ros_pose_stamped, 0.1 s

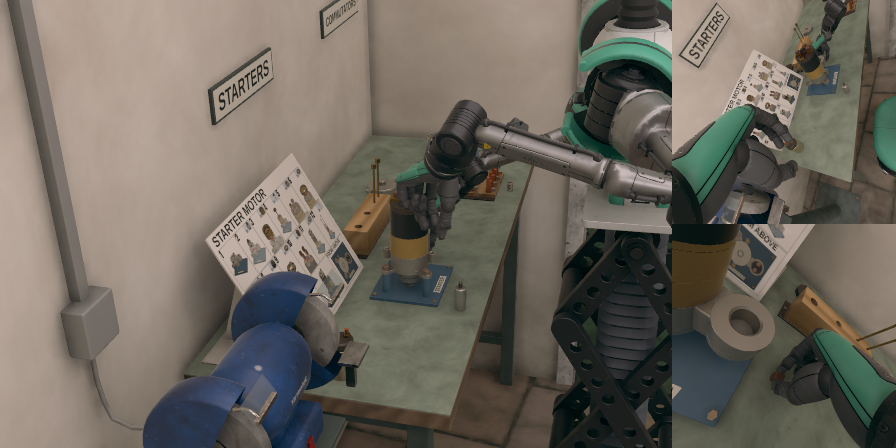R 418 -155 22, 0 0 -100, 100 0 0, 2, tips 15 34 125, 16 58 127, 6 44 74, -10 40 66, -22 39 60. L 273 370 343, 0 -1 -100, -64 77 -1, 24, tips 15 -27 124, 23 -67 125, 6 -66 125, -10 -41 66, -21 -39 60. Base. Camera 5 1592 956, 30 -85 -44, -95 -31 -5
right_pose: {position: {x: 0.4182, y: -0.1553, z: 0.0223}, orientation: {x: -0.707, y: -0.707, z: 0.001, w: 0.002}}
right_gripper: {position: 0.0018}
right_thumb: {thumb_x: 0.0152, thumb_y: 0.0343, thumb_z: 0.1252}
right_index: {index_x: 0.0161, index_y: 0.0584, index_z: 0.1269}
right_middle: {middle_x: 0.0062, middle_y: 0.0438, middle_z: 0.0743}
right_ring: {ring_x: -0.0101, ring_y: 0.0401, ring_z: 0.0658}
right_little: {little_x: -0.0216, little_y: 0.0390, little_z: 0.0596}
left_pose: {position: {x: 0.2731, y: 0.3704, z: 0.3432}, orientation: {x: -0.342, y: 0.940, z: -0.003, w: 0.001}}
left_gripper: {position: 0.0244}
left_thumb: {thumb_x: 0.0147, thumb_y: -0.0274, thumb_z: 0.1240}
left_index: {index_x: 0.0234, index_y: -0.0672, index_z: 0.1250}
left_middle: {middle_x: 0.0062, middle_y: -0.0665, middle_z: 0.1247}
left_ring: {ring_x: -0.0098, ring_y: -0.0405, ring_z: 0.0660}
left_little: {little_x: -0.0211, little_y: -0.0392, little_z: 0.0598}
base: {forward: 0.0000, left: 0.0000, turn_left: 0.000}

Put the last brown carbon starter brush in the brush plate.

right_pose: {position: {x: 0.4182, y: -0.1552, z: 0.0233}, orientation: {x: -0.707, y: -0.707, z: 0.001, w: 0.002}}
right_gripper: {position: 0.0001}
right_thumb: {thumb_x: 0.0157, thumb_y: 0.0402, thumb_z: 0.1232}
right_index: {index_x: 0.0166, index_y: 0.0509, index_z: 0.1238}
right_middle: {middle_x: 0.0062, middle_y: 0.0438, middle_z: 0.0728}
right_ring: {ring_x: -0.0101, ring_y: 0.0401, ring_z: 0.0649}
right_little: {little_x: -0.0210, little_y: 0.0390, little_z: 0.0587}
left_pose: {position: {x: 0.2730, y: 0.3704, z: 0.3432}, orientation: {x: -0.342, y: 0.940, z: -0.003, w: 0.001}}
left_gripper: {position: 0.0246}
left_thumb: {thumb_x: 0.0145, thumb_y: -0.0273, thumb_z: 0.1240}
left_middle: {middle_x: 0.0062, middle_y: -0.0666, middle_z: 0.1247}
left_little: {little_x: -0.0208, little_y: -0.0392, little_z: 0.0599}
base: {forward: 0.0000, left: -0.0002, turn_left: 0.000}
